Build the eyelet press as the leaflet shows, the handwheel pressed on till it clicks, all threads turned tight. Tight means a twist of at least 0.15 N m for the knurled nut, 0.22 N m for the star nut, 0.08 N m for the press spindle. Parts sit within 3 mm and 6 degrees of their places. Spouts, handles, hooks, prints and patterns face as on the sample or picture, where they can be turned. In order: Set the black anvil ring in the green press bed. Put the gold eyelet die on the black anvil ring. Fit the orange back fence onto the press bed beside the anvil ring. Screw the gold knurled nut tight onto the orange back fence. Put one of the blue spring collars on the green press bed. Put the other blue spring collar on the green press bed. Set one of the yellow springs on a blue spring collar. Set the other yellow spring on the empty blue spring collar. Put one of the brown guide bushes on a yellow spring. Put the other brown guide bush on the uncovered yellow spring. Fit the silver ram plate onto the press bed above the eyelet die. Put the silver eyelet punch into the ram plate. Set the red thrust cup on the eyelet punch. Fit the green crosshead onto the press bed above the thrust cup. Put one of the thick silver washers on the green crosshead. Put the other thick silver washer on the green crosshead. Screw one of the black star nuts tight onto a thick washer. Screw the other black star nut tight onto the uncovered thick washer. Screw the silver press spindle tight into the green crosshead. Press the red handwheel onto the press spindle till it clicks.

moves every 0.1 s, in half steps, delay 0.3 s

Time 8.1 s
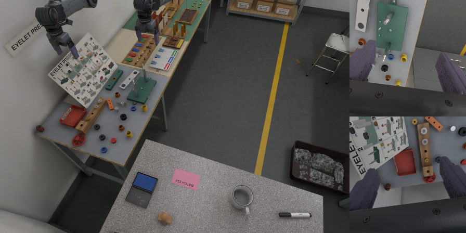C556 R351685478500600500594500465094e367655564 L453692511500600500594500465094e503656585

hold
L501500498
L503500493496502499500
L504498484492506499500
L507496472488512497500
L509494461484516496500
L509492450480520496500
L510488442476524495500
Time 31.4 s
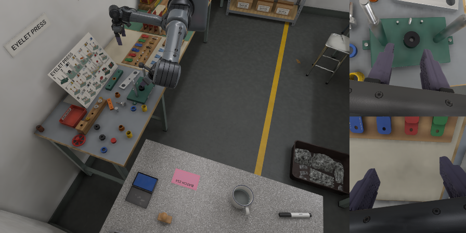C556 R390750597500600500488500401094e477720602 L439746486452580536560500580039e484636403

L438466460489528489500
L436488462487528489500
L432506465487530490500
L429520463486532492500
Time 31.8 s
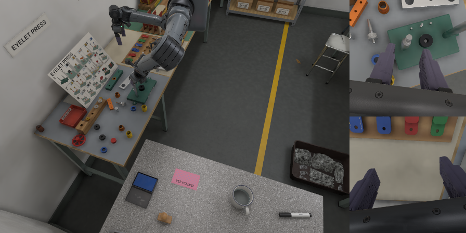C556 R390750597500600500488500401094e477720602 L426733476466586539576500565039e486624405

L429530461486532492500
L429534463486530492500
L429536463485530494500
L428536465483532495500e424600545
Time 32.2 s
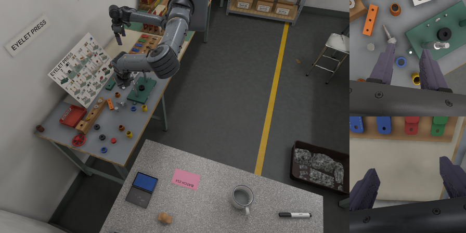C556 R390750597500600500488500401094e477720602 L411735467481591536589500546039e479645404

L428536465483534495500e414556548
L425536466482534497500e410524548
L424536464481532499500e412504549
L429534463483530500500e418492549
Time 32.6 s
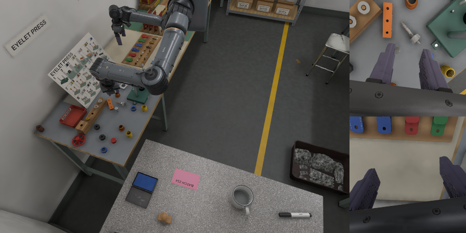C556 R390750597500600500488500401094e477720602 L395742459493595529597500524039e463667412

L448524469487524501500e440488537
L466516478488516502500e462494526
L474514483491510501500e475494520
L475514486493510502500e473490519
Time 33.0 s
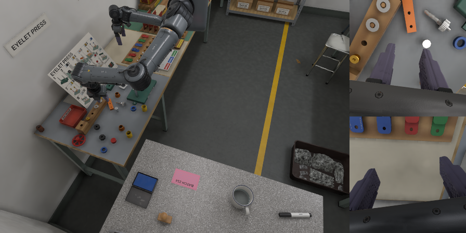C556 R390750597500600500488500401094e477720602 L379749452501598519600499501039e446666422

L475512488495510502500e472480517
L474512490496510500500e464460520
L472514483494512500500e459448527
L468512479493512502500e457450532
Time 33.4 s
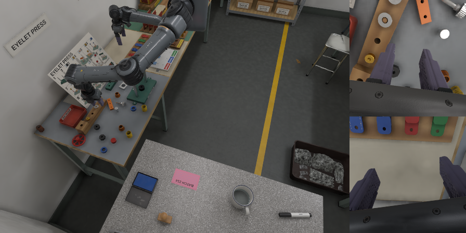C556 R390750597500600500488500401094e477720602 L373752448501599514600500492039e440664427

L468514479493512502500e461458538
L470516477493514502500e464468542
L466518476490516503500e459478548
L459520469488518502500e458494563
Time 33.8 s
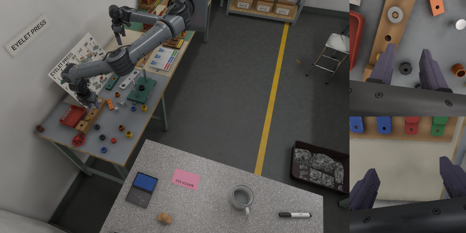C556 R390750597500600500488500401094e477720602 L366755445502600510599500483039e431653434

L459520469490518503500e466508560
L468516477492514503500e479512541
L482510484495510502500e489510523
hold
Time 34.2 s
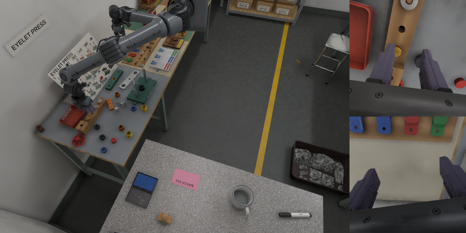C556 R390750597500600500488500401094e477720602 L358759439501600503596500470039e422652446

hold
hold
L500514500
L500528500
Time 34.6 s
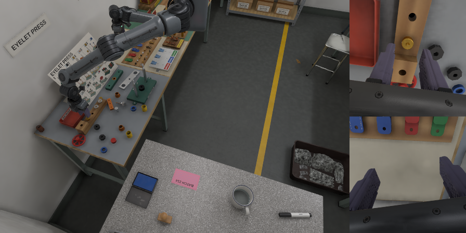C556 R390750597500600500488500401094e477720602 L354760436500600500593500464039e421653450

L499540502
L500546500
L500538500
L500526500
